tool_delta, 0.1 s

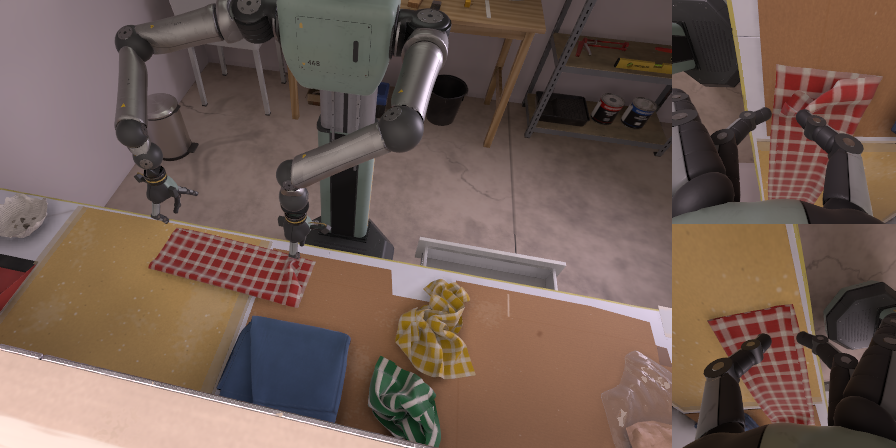R -517 1034 830, -2 100 -8, 41 8 91, 29, tips 0 -24 145, 23 103 129, 0 22 147, -23 102 129. L -104 1046 709, 0 100 -1, -26 -1 -97, 28, tips 0 24 145, 23 -101 130, 0 -22 147, -23 -102 129. Base. Camera 1979, 0 79 61, 100 -1 0

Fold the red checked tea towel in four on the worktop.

R493498482500500513501t500499501i500500500m500500500r500500500 L505500480498501502500t500501500i500499499m500500501r500500501 B500500500
